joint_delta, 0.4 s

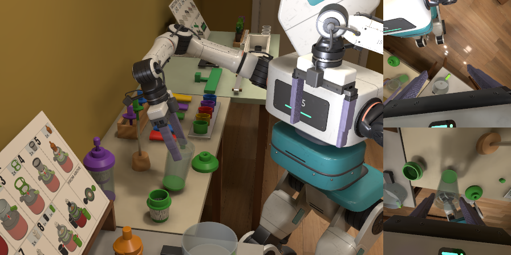R joints 118 43 -110 89 -50 91 -92, 438 -187 911, -24 25 -94, -72 -70 -1, 79. L joints 161 40 -116 100 144 -105 55, 314 201 1108, 0 0 -100, 0 100 0, 128. Torso joints 215. Base. Camera 1133 820 1663, -52 -70 -49, -80 60 -1

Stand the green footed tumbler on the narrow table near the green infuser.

R441507516427574533442494 L500500500501500500500500 B500500500
